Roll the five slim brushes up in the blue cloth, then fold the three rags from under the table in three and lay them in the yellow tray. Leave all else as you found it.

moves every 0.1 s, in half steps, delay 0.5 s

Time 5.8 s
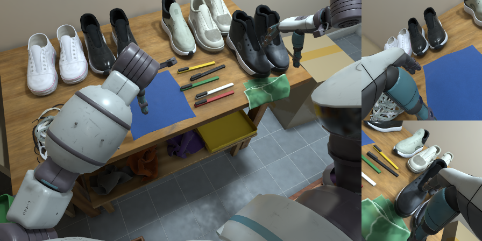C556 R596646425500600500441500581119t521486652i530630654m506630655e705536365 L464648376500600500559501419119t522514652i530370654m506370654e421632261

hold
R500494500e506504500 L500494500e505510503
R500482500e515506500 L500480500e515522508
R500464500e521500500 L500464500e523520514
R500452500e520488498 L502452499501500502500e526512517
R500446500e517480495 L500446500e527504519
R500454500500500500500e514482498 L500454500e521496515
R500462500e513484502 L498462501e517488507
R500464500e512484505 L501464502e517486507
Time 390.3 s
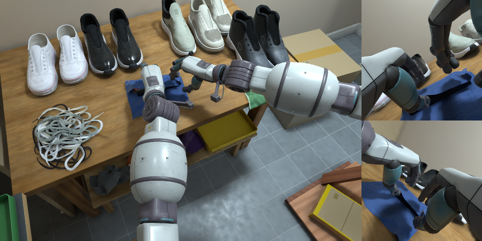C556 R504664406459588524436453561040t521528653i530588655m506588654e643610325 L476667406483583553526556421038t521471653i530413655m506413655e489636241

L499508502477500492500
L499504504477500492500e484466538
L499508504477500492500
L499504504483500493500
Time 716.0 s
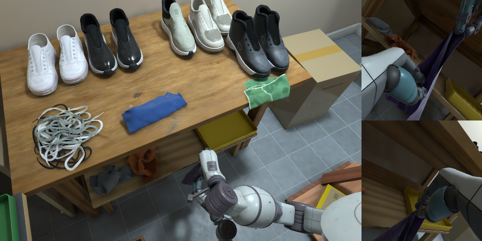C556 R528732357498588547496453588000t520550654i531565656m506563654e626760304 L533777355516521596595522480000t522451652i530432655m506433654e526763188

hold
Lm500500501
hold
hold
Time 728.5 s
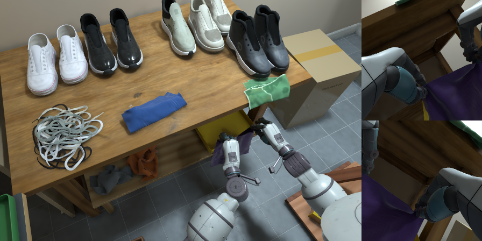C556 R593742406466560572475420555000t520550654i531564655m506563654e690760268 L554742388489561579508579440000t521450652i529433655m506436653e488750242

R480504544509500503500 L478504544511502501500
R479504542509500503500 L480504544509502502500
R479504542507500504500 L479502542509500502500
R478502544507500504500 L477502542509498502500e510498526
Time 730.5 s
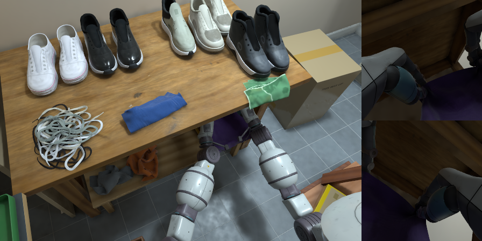C556 R572741453461531586487405529000t520550654i531564655m506563654e639765294 L532741434488532594505595469000t521450652i529433655m506436653e496745269

R480478539502500501500 L480480537502500501500
R480478539502500501500 L480476537
R482476539e471480536 L480476539502500499500
R482474537502500501500e473478535 L482474539504500499500
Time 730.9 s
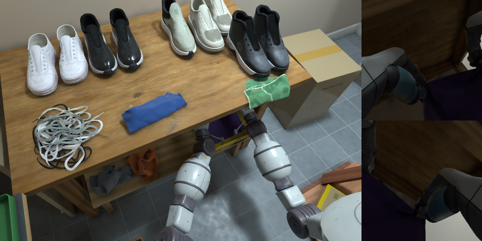C556 R568737463460528587489404525000t520550654i531564655m506563654e631761304 L528738444488528595504596472000t521450652i529433655m506436653e497739279

R484476536e477478536 L484476536
R486482529 L486482529
R489486520 L489488520501498502500
R495494510 L495494510
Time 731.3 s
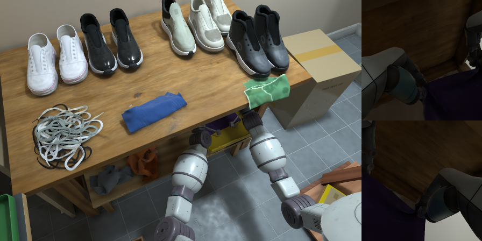C556 R564732471460526588490403523000t520550654i531564655m506563654e625756313 L523733453487527596503596474000t521450652i529433655m506436653e497734286

hold
hold
hold
hold
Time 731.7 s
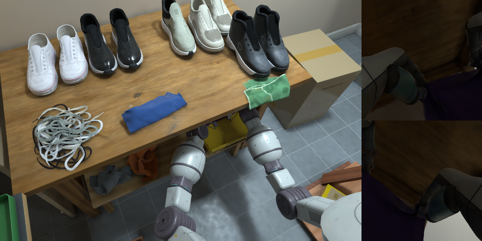C556 R561728478460525588490403523000t520550654i531564655m506563654e621753319 L520728460487525596504597475000t521450652i529433655m506436653e498729292

hold
hold
R504504493 L504506493
R508510485 L508510485498500499500
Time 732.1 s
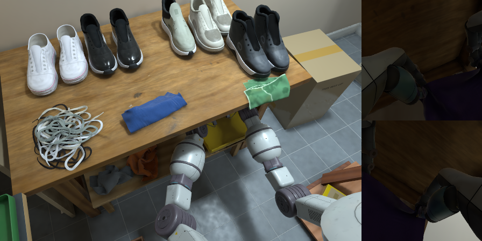C556 R560727479460525588490403523000t520550654i531564655m506563654e621752319 L520728461487525596503597475000t521450652i529433655m506436653e498729292

R512514476498500499500 L512514476496500499500
R514510471496500499500 L514512471496500499500
R517512466495500497500 L517514466496500499500
R517512466495500497500 L517512466496500499500e492520467
R517512466495500497500 L516512464496500499500
R517512466495500497500 L515512466494500500500
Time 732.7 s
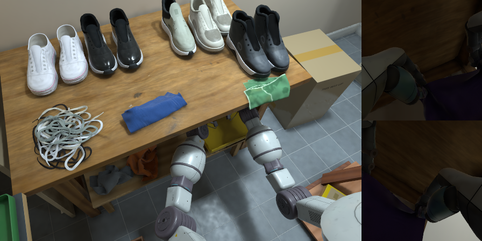C556 R561729477460525588490403523000t520550654i531564655m506563654e622753318 L521729459487526596504597474000t521450652i529433655m506436653e498730291

R516516468493500496500 L517516468491502498500
R514518471488500495500 L514518471487502498500
R515520473488498493500 L514520471485500498500
R514522471486498494500 L515522473485500498500
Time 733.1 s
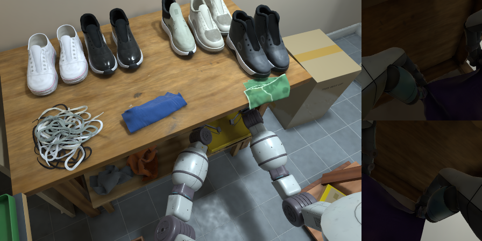C556 R565732469461530587488405527000t520550654i531564655m506563654e631758310 L525732450487530595504595470000t521450652i529433655m506436653e497736282

R515522473486500494500 L515522473485500498500
R513522473486500494500 L513524473485500498500
R513524473486500494500 L513522473484500496500
R513526475485500492500 L513524473484500496500
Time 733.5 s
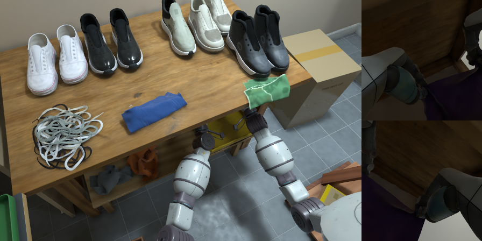C556 R568736462461538584484407534000t520550654i531565656m506563654e642761306 L528737443488538591505592462000t521450652i529433655m506436653e497741275

R512524476483500493500 L513526475482500497500e472488492
R512524476483498491500 L512526478480500497500
R512526476481498491500 L512524478479500498500
R512524478483500491500 L512524478479500498500
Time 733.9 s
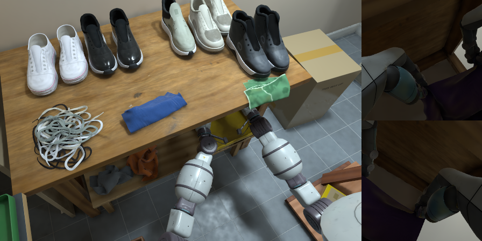C556 R570741457463547580481412543000t520550654i531565656m506563654e652761305 L530741438488547587506588453000t521450652i529433655m506436653e497743272

R509520483486500494500 L509520481482500497500
R507514488490500495500 L504516486489500497500
L503508495
R501502498498500499500
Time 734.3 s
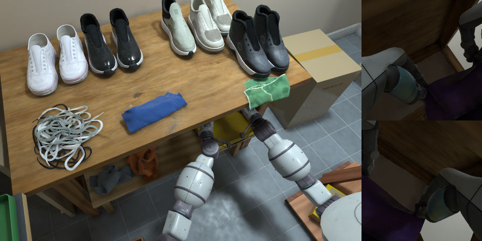C556 R573747451466558574476419553000t520550654i531565656m506563654e664759307 L533747433489559580508581442000t521450652i529433655m506436653e492741269

R500500500 L500500500498500501500
hold
hold
hold
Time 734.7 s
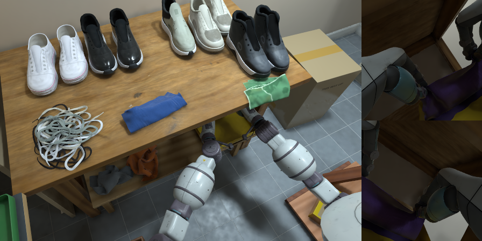C556 R575751447469567568473425561000t520550654i531565656m506563654e673756309 L535751429490567574509574434000t521450652i529433655m506436653e488739269

hold
hold
R500502500498500499500 L503502497498500499500
R502504499495500497500e517490514 L504502493496500499500
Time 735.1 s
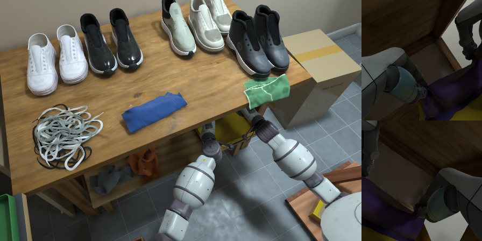C556 R575751447469567567472426561000t520550654i531565656m506563654e674756309 L535752429490567573509574433000t521450652i529433655m506436653e487739269

R503506497493500498500 L505504490494500500500
R503510497491500497500 L507506488494500500500
R503512497490500495500 L506508486491500498500
R504512499492500494500 L504510486489500499500
R501512498493500496500 L503510491489500499500
R500512500493500496500 L507514494491502498500e490488507
R500508500493500498500 L503512497493500498500
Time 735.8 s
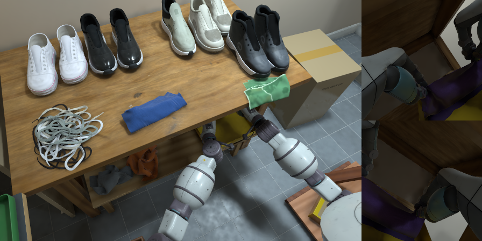C556 R575752447470569565472428563000t520550654i531565656m506563654e676754311 L535752427490569571510572431000t521450652i529433655m506436653e486738269

R500506500 L500508500493500498500
hold
L500500500
hold
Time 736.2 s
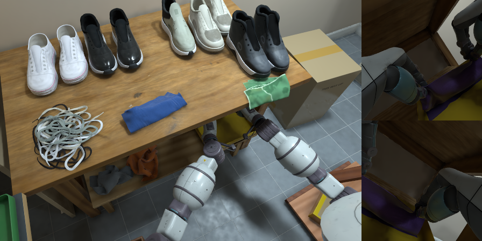C556 R576755446472574561469433568000t520550654i531565656m506563654e679752314 L537754424490574566510567427000t521450652i529433655m506436653e485737269

hold
hold
hold
hold
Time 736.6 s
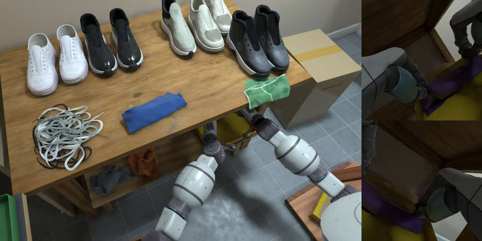C556 R576756446473576559469435570000t520550654i531565656m506564654e680751315 L537756424492577563510564424000t521450652i529433655m506436653e483735271

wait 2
R497502505498500499500 L499506502
R495502512495500497500 L497512505
R493500517 L495516512498500499500
R491498519498500499500 L491514517496500499500
R490500522498500499500 L488506522
R490500522498500499500 L488500524498500501500
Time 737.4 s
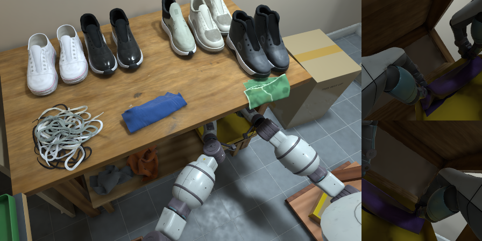C556 R576756446473576559469435570000t520550654i531565656m506564654e680751315 L537756424492577563510564424000t521450652i529433655m506436653e483735271

R490500522498498499500 L488498524498500501500e497484524
R490502522498500499500 L487498525498500499500
R490502522498500499500 L487500525496500499500
R489504520498500499500 L489498526
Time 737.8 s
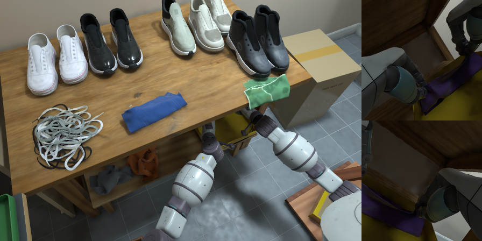C556 R574757450474578556468438572000t520550654i531565656m506564654e678749319 L536759427492578562511562422000t521450652i529433655m506436653e484735272

R492504521498500499500e492486523 L489498526498500499500
R489506520496500499500 L488502524496500499500
R490506522 L487502525
R489508520498500499500 L488504524496500499500
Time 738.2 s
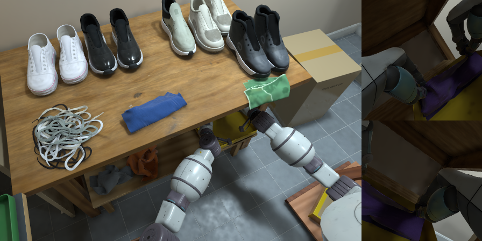C556 R571757455475580555467440573000t520550654i531565656m506564654e675747325 L533759433492580560511560421000t521450652i529433655m506436653e484732278

R491510519497500497500 L488508522496500499500
R491510519495500497500 L488506524496500499500
R491510519496500499500 L488508524496500499500e503482524
R491512519496500499500 L488508524496500499500e503480524
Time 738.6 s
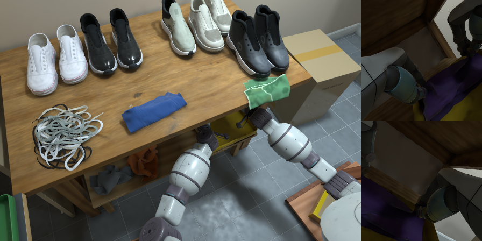C556 R570758459475581553467442574000t520550654i531565656m506564654e674745329 L531759438492581558511559420000t521450652i529433655m506436653e485729281

R491512517495500497500 L488512522494500500500e504482522
R491514517495500497500 L490514522494500500500e507484523
R493516517495500497500 L490514522494500500500e507486523
R492514515495500497500 L491514519494500500500e506486521
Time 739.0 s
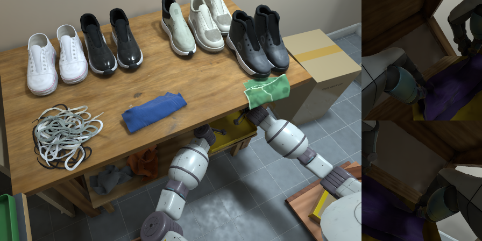C556 R568761463477583550466444576000t520550654i531565656m506564654e669743334 L528761443493583555511556418000t521450652i529433655m506436653e486726287

R493510512495500497500 L492512515496500499500e505488517
R494506508 L495508510498500499500
L497502505
hold
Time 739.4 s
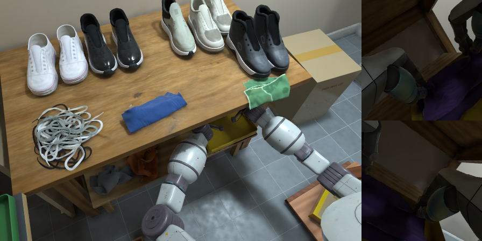C556 R566763467478585548465447577000t520550654i531565656m506564654e667741337 L526764447493585552511552416000t521450652i529433655m506436653e487723290

hold
R500500500
hold
hold
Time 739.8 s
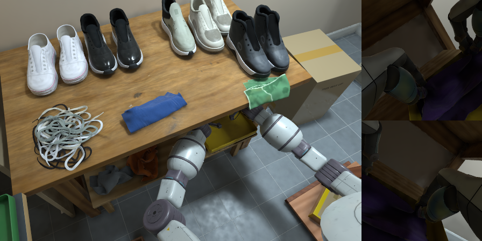C556 R565766469479587545464450579000t520550654i531565656m506564654e665739339 L525766450493587549512550414000t521450652i529433655m506436653e489720294

hold
hold
hold
R503502503 L498502501
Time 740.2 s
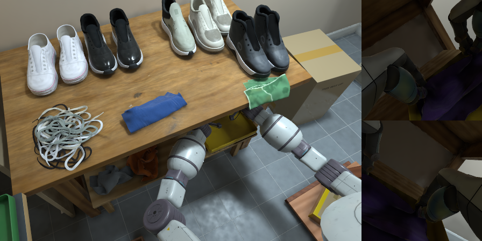C556 R565765469479586546464450579000t520550654i531565656m506564654e665739339 L525766450493587549512550414000t521450652i529433655m506436653e489720294

R508506506 L496504501
R511508507 L494504500
R511506507 L494502500
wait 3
R499500502t503515495i498488496m500498499 L499500502t502491497i500508497m501500500
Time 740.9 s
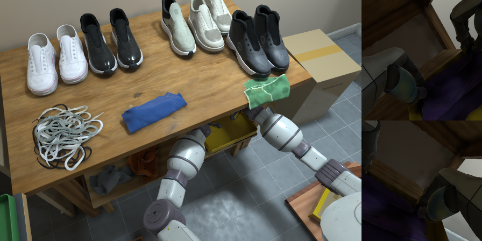C556 R566766470479587546464450579000t520550654i531565656m506564654e665739340 L524767451493587549511550414000t521450652i529433655m506436653e489721294

R497498505t502505497i499498498m500504499 L499498504t501499499i500501499m500495501
R498498507t502493499i499511500m500511500 L500496506t500507501i500493500m500489502
R497496505t502489500i500514501m500512501 L500496506t500510501i500490500m500488501
R497496505t502488501i499512499m500510501 L500498506t500511501i500490500
R497496505t500493501i500504499m500504501 L499498504t500506500i500495500m500497500
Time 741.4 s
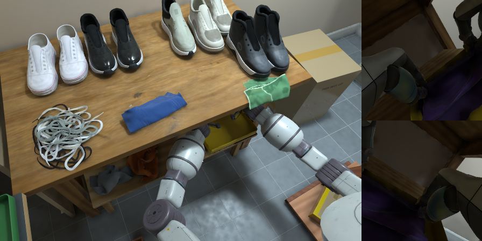C556 R567767471479586546464450579000t520550654i531565656m506564654e665739340 L524767451493587549512550414000t521450652i529433655m506436653e489720294

Rt500498500m500501500 Lt500502500i500499500
R499498502i500499500 L499500502
R496500507 L498500507
R493500512 L494500514
